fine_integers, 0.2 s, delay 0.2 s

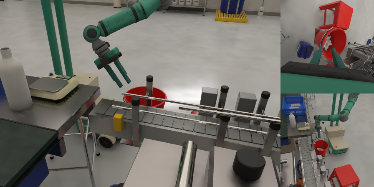R 290 -535 235, 56 0 -83, 83 1 56, 41. Camera 656 -1477 754, -25 83 -50, 96 29 1
29030,-53468,23475,18758,18838,5711,4089

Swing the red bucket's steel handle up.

27779,-53526,21246,17505,17551,7417,4089
